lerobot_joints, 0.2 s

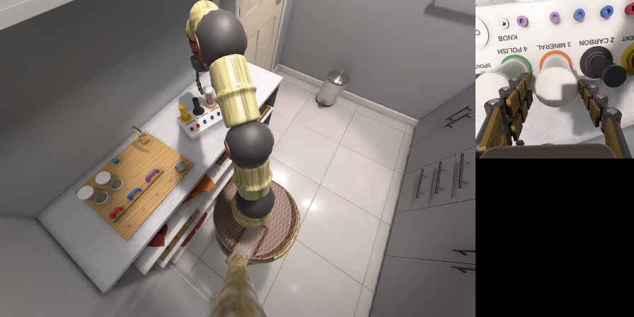R joints 37 23 22 72 0 63 165, 565 -400 158, 0 0 -100, 37 93 -1, 66. Torso joints 174. Base. Camera 12 134 795, 25 -37 -89, -83 -55 0
{"j1.pos": 36.8, "j2.pos": 22.9, "j3.pos": 22.2, "j4.pos": 71.7, "j5.pos": -0.3, "j6.pos": 62.9, "j7.pos": 165.2, "grip.pos": 50, "t1.pos": 173.6, "forward.pos": 0.0, "left.pos": 0.0, "turn_left.pos": 0.0}

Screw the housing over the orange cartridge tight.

{"j1.pos": 36.7, "j2.pos": 22.7, "j3.pos": 22.3, "j4.pos": 71.9, "j5.pos": -0.4, "j6.pos": 62.7, "j7.pos": 165.4, "grip.pos": 51, "t1.pos": 173.6, "forward.pos": -0.1, "left.pos": 0.0, "turn_left.pos": 0.0}
